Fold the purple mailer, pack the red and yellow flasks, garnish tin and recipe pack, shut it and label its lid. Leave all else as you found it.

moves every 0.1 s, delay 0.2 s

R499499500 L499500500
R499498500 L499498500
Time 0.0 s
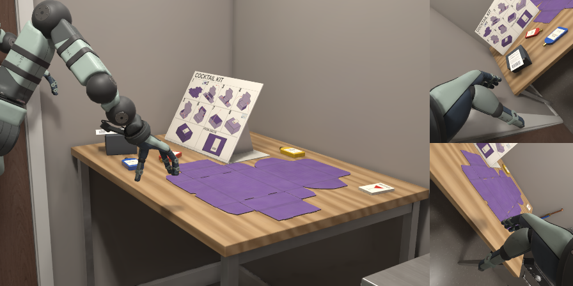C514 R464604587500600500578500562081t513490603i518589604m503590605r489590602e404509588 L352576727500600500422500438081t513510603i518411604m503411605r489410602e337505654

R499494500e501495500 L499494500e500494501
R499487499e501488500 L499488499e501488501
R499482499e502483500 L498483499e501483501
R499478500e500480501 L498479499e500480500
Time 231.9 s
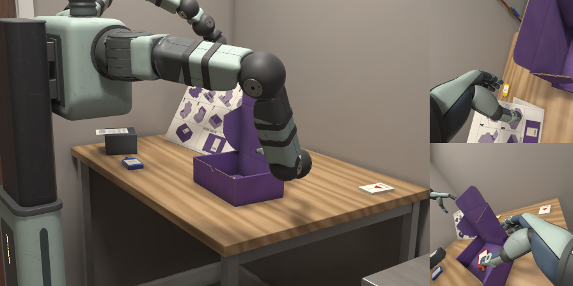C514 R543590602439517577578500562075t513496604i517583605m503583605r489583602e529532520 L518560695495599515400496493067t513501604i518421606m503421605r489420602e436477685

B553503506
B553504506
B551504506
B548503506
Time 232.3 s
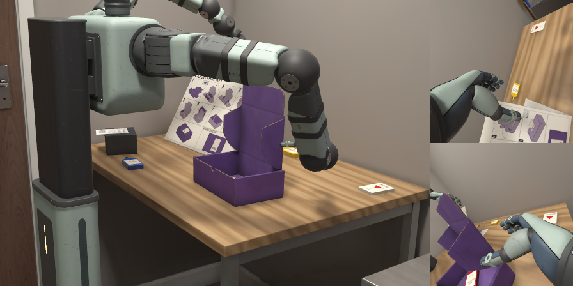C514 R561590619437517576577500564075t513496604i517583605m503583605r489583602e549532537 L534560712495599515400496491067t513501604i518421606m503421605r489420602e452477700

B544503506
B539503505
B534502504
B527501503
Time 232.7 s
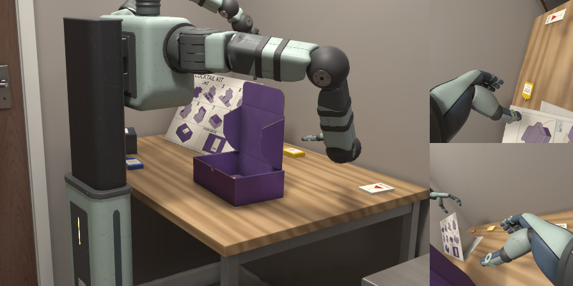C514 R578590637436517575576500565075t513496604i517583605m503583605r489583602e565531551 L550561728494599515401496489067t513501604i518421606m503421605r489420602e466477713

B520501502
B513501501
hold
hold
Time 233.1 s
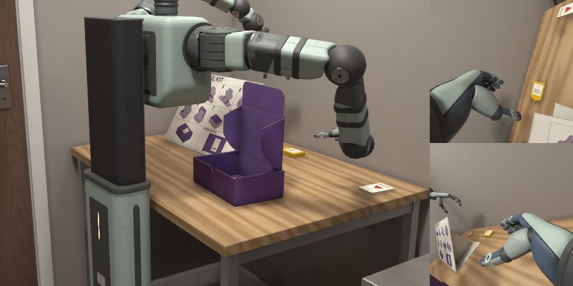C514 R585590643435517574575500566075t513496604i517583605m503583605r489583602e572531558 L556561735494599515401496489067t513501604i518421606m503421605r489420602e472477719

hold
hold
hold
hold
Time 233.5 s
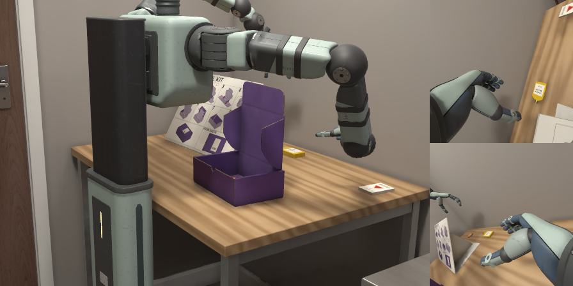C514 R585590643435517574575500566075t513496604i517583605m503583605r489583602e572531558 L555560735495599515401496489067t513501604i518421606m503421605r489420602e472477719

hold
hold
hold
hold
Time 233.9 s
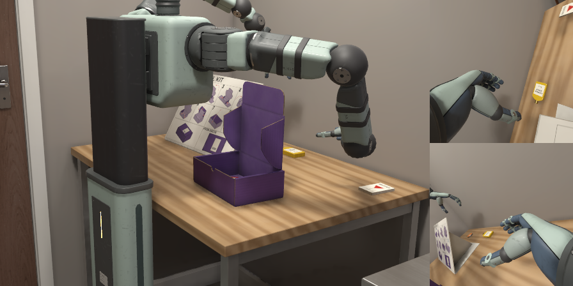C514 R585590644435517574575500566075t513496604i517583605m503583605r489583602e573532558 L556560735494599515401496489067t513501604i518421606m503421605r489420602e472477719

R503501500499496493500t500499500i500501500m500501500r500501500 L510516508507498499500i500499500m500499500r500499500
R508503501498491487500t500498500i500502500m500502500r500502500 L521533516514495497500t500503500i500496500m500496500r500497500
R511504501497490485500 L524543515515493498500
R510503501497490485500 L520546509514491499500
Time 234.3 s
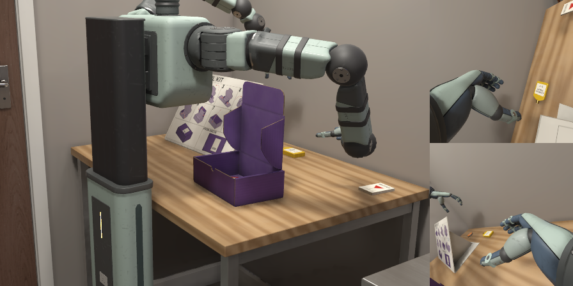C514 R586590643434523571572496569076t513495604i517584605m503583605r489583602e574531561 L559565737495597522401498486068t513501604i518420606m503421605r489420602e480481718

R508502500497490485500 L510548497513488499500
R507502500498490485500 L503548487511486500500
R507502500498490485500 L503545487509485502500
R508503500497490485500 L506542492506485504500
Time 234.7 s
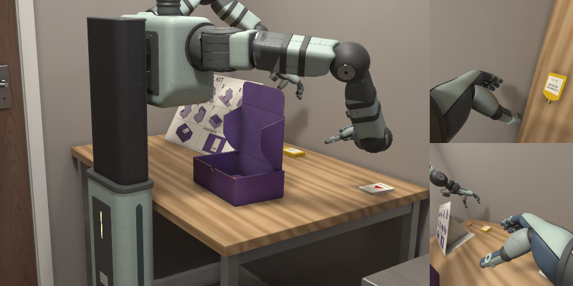C514 R591593643431541559558484580079t512494604i517585605m503584605r489585602e576530566 L567585740491591540404503471074t513504604i518417606m503418605r489417602e498496709

R509502501497490485500 L509542500504487504500
R508502501497489484500 L508542505502491503500
R507502501497490485500 L504525505501495501500
R507501501497490485500
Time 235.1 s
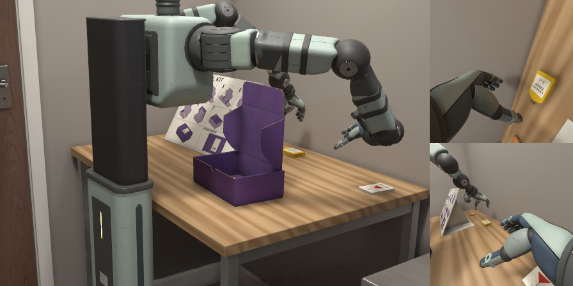C514 R595595643434559546540476588079t512494604i517585605m503584605r489585602e577529572 L570605738478587544412502452074t513504604i518417606m503418605r489417602e510518700

R507501499497490485500
R508500499497490485500 L497499499
R508501500498490485500
R508501501498490485500
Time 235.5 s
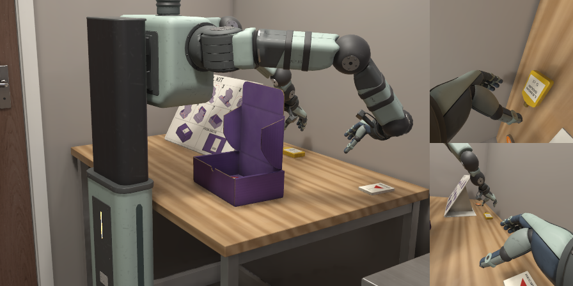C514 R600597642443575533520473594079t512494604i517585605m503584605r489585602e579526578 L571608739476587544414502450074t513504604i518417606m503418605r489417602e510521699

R508501501497490484500
R508500500497490484500
R508500499497490485500
R509500499497490485500
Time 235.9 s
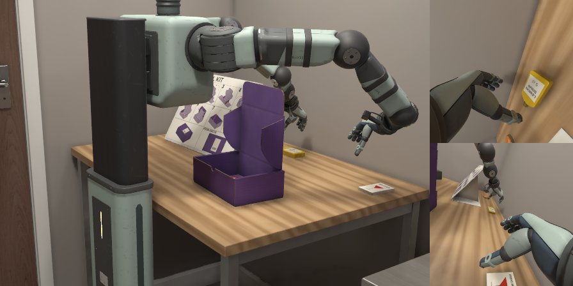C514 R605599642458588523499475597079t512494604i517585605m503584605r489585602e579523584 L571609739476587544414501450074t513504604i518417606m503418605r489417602e510521699

R508501500497490485500
R508501500497490485500
R508502500497490485500
R507502500497490484500
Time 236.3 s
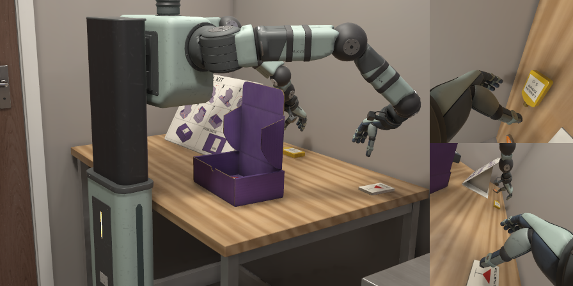C514 R610600642477596514479481596079t512494604i517585605m503584605r489585602e579519590 L571609739476587544414502450074t513504604i518417606m503418605r489417602e510521699

R506502499497490484500
R506505499497490486500
R508516499498493489500
R510526499499495493500
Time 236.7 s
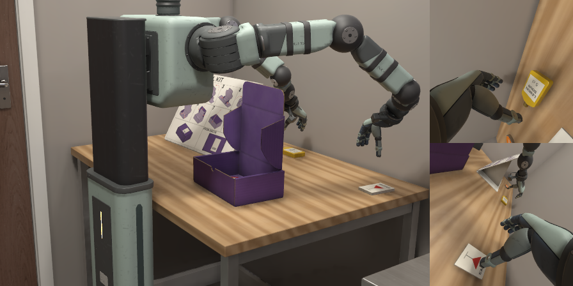C514 R614601641498600507461493592079t512494604i517585605m503584605r489585602e578515597 L571609739476587544414502450074t513504604i518417606m503418605r489417602e510521699

R506518499
R501505499500500499500
hold
hold
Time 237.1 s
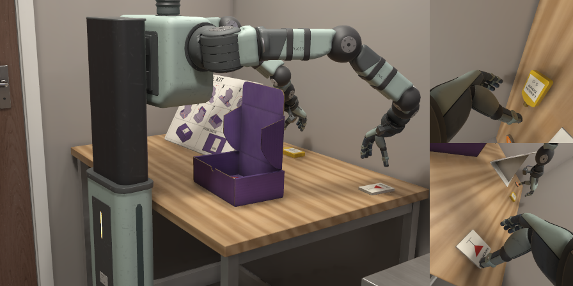C514 R619609641506600506455498589079t512494604i517585605m503584605r489585602e579523598 L571609739476586544414501450074t513504604i518417606m503418605r489417602e510521699

R497499500
hold
R500512500 L500511499e501518502
R502533501500499500500e500518499 L501532497500499500500e501540498
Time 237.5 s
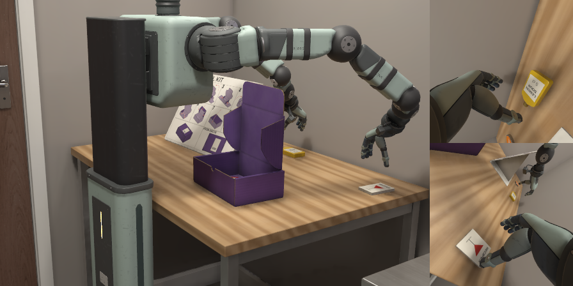C514 R618609641507600506455498589079t513494604i517585605m503584605r489585602e579523598 L571609739476587544414502450074t513504604i518417606m503418605r489417602e510521699

R502544501e495561494 L499543498500498500500e501550491
R500540501e489570500 L499538498
R497533500500499500500e488552500 L499527499
R497519500e491530500 L497517499
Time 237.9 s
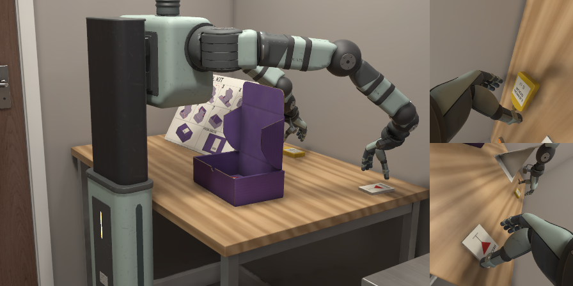C514 R620624641506600505455498589079t513494604i517585605m503584605r489585602e577544596 L571622738475587543414501448074t513504604i518417606m503418605r489417602e510538696

R496509499 L496509500
hold
L499501500
Rt501501500 Li500501500
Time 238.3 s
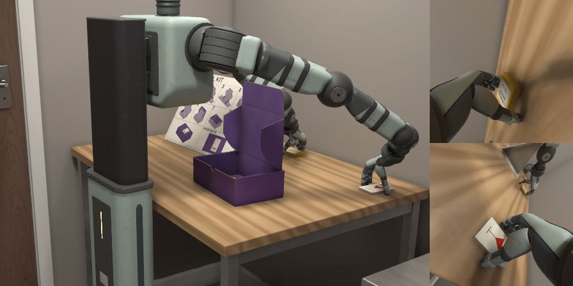C514 R620631641507600506455498589079t512493604i517585605m503584605r489585602e575551596 L571629738475587544414502448074t513504604i518417605m503418605r489417602e510544694

Ri500499500
Rt500505500i500496500m501496500r500497500 Lt500495500i500503500m500503500r500504500
R497501500t500507500i500494500m500494500r500495500 Lt500493500i500505500m500505500r500506500
R497500499t500508501 Lt500494500r500506500
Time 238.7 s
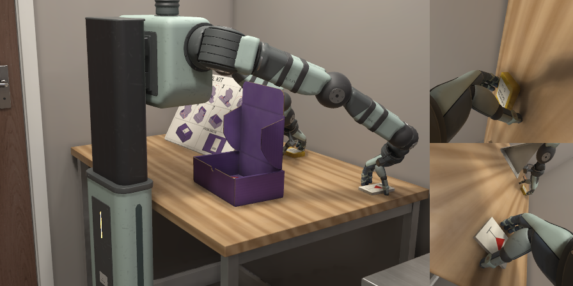C514 R620631641507600506455498589079t512493604i517584605m503585605r489584602e575551596 L572629738476587544414502449073t513503604i517417605m503418605r489418602e510544694

R496500500t500508501i500494501m500494501r500495500 Lt500494500i501506500m500505500r500506500
Rt500508500i500494500m500494500r500495500 Lt500493500i501506500m500505500r500506500
Rr500495500 Li501506500m500505500r500506500
Rt501507500i500495500m500495500r500495500 Lt500494501i501507501m500505500r500505500
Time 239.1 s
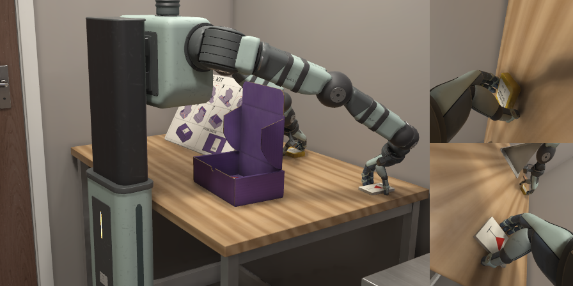C514 R620631641507600506455498589068t512498604i517579605m503577605r490577602e575551596 L572629738476587544414502449060t512495604i517421605m503424605r489426602e510544694

Rt501507500i500494500m500495500r500495500 Lt500495501i501507501m500505500r500505500
Rt501507500i500494500m500495500r500495500 Lt501500500m500501500r500505500
Rt501507500i500494500m500495500r500495500 Lt501502500r500505500
R496499500t501503500i500494500m500501500r500495500 L497499500r500505500
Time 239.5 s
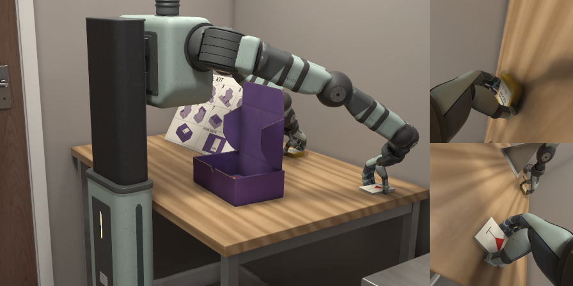C514 R620630641507600506455498589058t512503604i517574605m503571605r490571602e575551596 L572629738476587544414502449053t512492605i517425605m503428606r489433602e510544694

R496496500i501494500m500501500r500500499 L497496500t500501500r501500500
R496490500t500502501i501498501r500501500 L497490500i500504500r500498500
R497480500t500508501i500497501m500498500r500499500 L498481500i500504500
R497471500t500514500i499494500m500496500 L498472500m500499500
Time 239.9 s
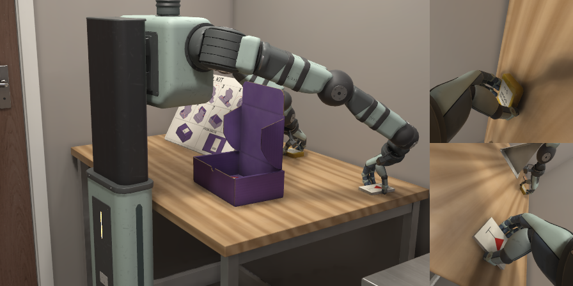C514 R620629641507600506455498589056t513503604i518571605m503572605r489570602e576548596 L572628738475587544414502449053t513494605i518429606m503428605r490435602e510541695

R496465499t501518499i499491499m500494499r500498500 L497466500i500504500
R496470499i500490499r500498500 L498471500i500505500
R497485500r500498500 L498486500i500505500
Rr500498500 Li500506500
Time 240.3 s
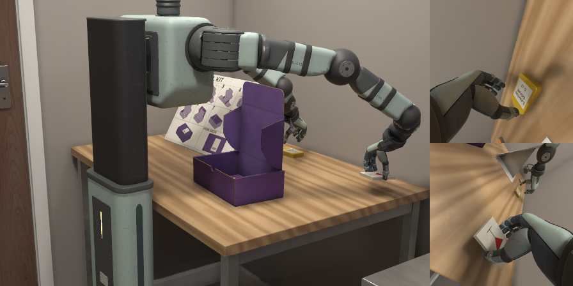C514 R620617641507600506455498589053t513505605i517571605m503571605r489568602e578533597 L572615738476587544414502449051t513494605i517434606m503427605r489434602e510528698

R498499500r500498500 Li500506500
Li500506500
Li500506500
Rr500498500 Li500507500
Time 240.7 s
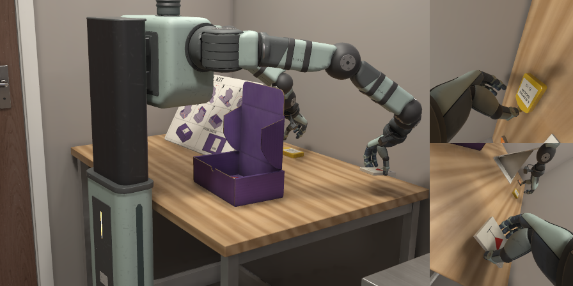C514 R620616641507600506455498589053t513505605i518571605m503571605r490566602e579533597 L572615738475587544414501448047t513494605i517441606m503427605r489434602e510528698

Li500507500
R496498500 L498499501i500507500
Li500507500
R496498501 Li500507500
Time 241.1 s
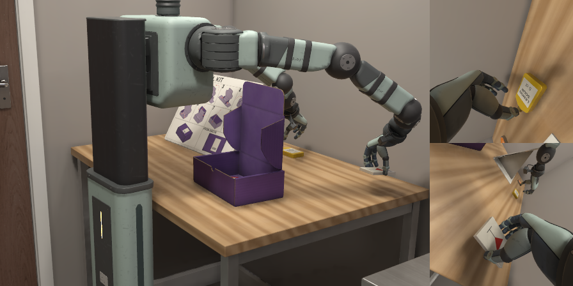C514 R620616641507600506454498589053t513505605i518571605m503571605r490564602e579533597 L572615738475587544414502448043t513494605i517449606m503427605r489434602e510528699

Lt500499500i500506500
R497498500 Lt500493500i500504498m500503500r500501500
Lt500499500m500501500
Lt500497500i500501500m500504500r500504500
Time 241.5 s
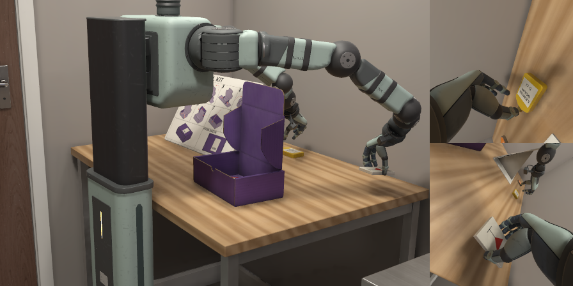C514 R619616641507600506454498589053t513505605i518571605m503571605r490564602e579532598 L571615738475587544414502448037t513492605i517458606m503428605r489434602e510528699

Lt500495500m500505500r500505500
Lt500494500m500505500r500505500
Lt500494500m500505500r500505500
Lt500494500m500505500r500505500
